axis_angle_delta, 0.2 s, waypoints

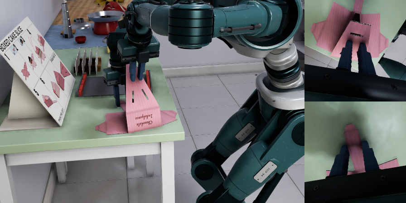R 450 -16 12, 0 0 -100, -92 -39 0, 25. L 391 116 149, 12 -30 -95, -92 -38 0, 12. Base. Camera 321 1264 555, 2 -92 -39, -100 -1 -4

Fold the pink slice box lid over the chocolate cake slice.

right position: 0.0 0.0 -0.1; rotation: 0.85 -0.06 0.52 0.1; gripper: 4.2
left position: 0.5 -1.2 -2.8; rotation: 0.93 0.38 0.01 2.9
base: 0.0 0.0 0.0
